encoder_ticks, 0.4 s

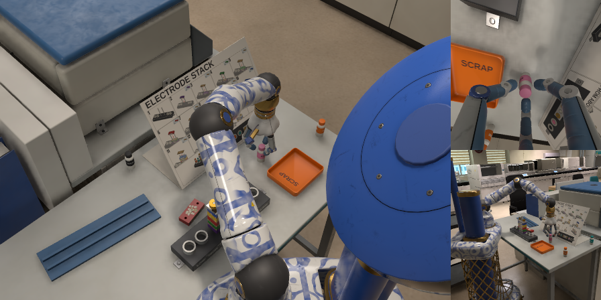R joints 68 57 -51 83 47 62 -64, -18 -537 918, 0 0 -100, 44 -90 0, 33, tips 0 -25 146, 21 12 146, -21 13 147. Torso joints 576. Base. Camera 173 466 2111, -5 -64 -77, -100 8 0
2822,2701,1472,2993,2588,2755,1320,33,0,-25,146,21,12,146,-21,13,147,576,0,0,2048

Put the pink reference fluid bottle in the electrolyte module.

2822,2701,1472,2993,2587,2755,1319,20,0,-18,146,15,9,146,-14,9,147,576,0,0,2048
